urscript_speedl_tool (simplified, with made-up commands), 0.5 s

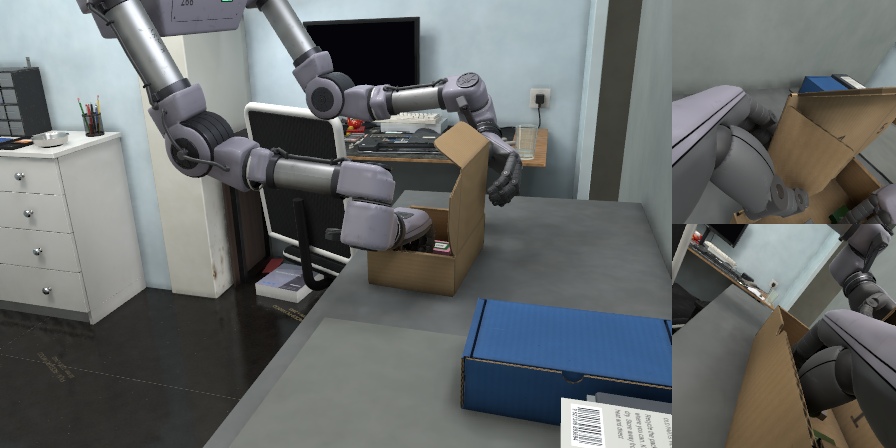R 112 437 1016, 24 87 42, 43 -49 76, 0, tips 15 43 124, 21 55 127, 5 50 125, -11 51 122, -29 52 109. L 255 327 1039, -53 58 -62, -76 0 65, 37, tips 14 -14 125, 22 -65 125, 5 -65 125, -12 -65 122, -32 -66 109. Base. Camera 1297, -2 34 94, 100 5 0

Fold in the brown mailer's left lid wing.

right: speedl(in_tool([0.000, 0.000, 0.000, 0.00, 0.00, 0.00]), a=5)
right: rq_move(255)
right: set_thumb([0.000, 0.000, 0.000])
right: set_index([0.000, 0.000, 0.000])
right: set_middle([0.000, 0.000, 0.000])
right: set_ring([0.000, 0.000, 0.000])
right: set_little([0.000, 0.000, 0.000])
left: speedl(in_tool([0.002, 0.009, 0.002, 0.00, 0.00, 0.00]), a=5)
left: rq_move(186)
left: set_thumb([0.000, 0.000, 0.000])
left: set_index([-0.001, 0.016, 0.000])
left: set_middle([0.000, 0.016, 0.000])
left: set_ring([0.001, 0.016, 0.000])
left: set_little([0.003, 0.016, 0.000])
set_base([0.000, 0.000, 0.000])
